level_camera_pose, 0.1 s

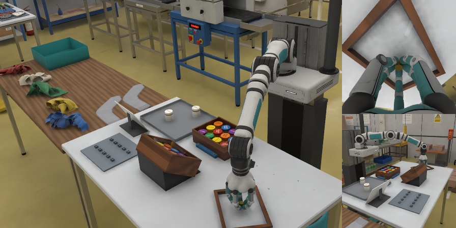R 161 1013 1124, 0 100 0, 4 0 -100, 16, tips 0 -16 147, 15 -5 147, 9 13 147, -9 13 147, -16 -5 147. Base. Camera 1044, -5 48 88, 99 10 0
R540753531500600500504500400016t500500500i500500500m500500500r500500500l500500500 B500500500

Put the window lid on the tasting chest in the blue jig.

R540753531500600500504500400000t500508495i488504493m493490493r507490493l512503492
